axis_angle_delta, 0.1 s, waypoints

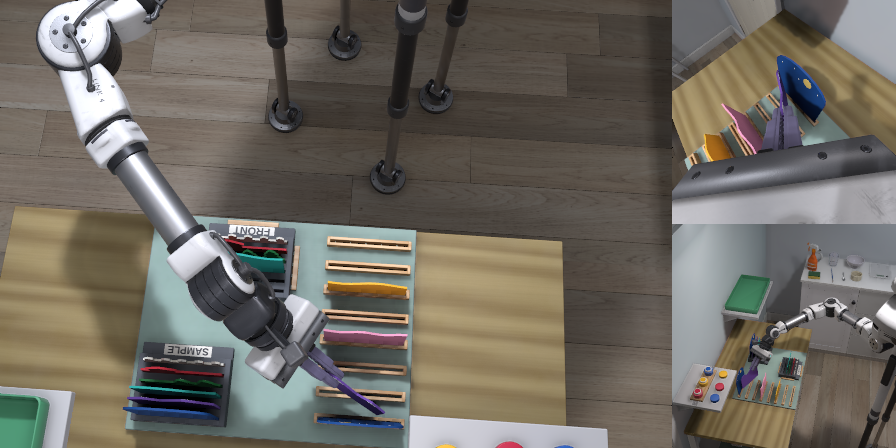R 744 401 140, 0 73 -69, 100 0 0, 3. Base. Camera 849 481 1234, -26 -17 -95, -55 84 0

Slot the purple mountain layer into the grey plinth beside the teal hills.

position: -0.7 -1.9 0.8; rotation: -0.32 0.07 -0.94 18.3; gripper: 0.0
base: 0.0 0.0 0.0
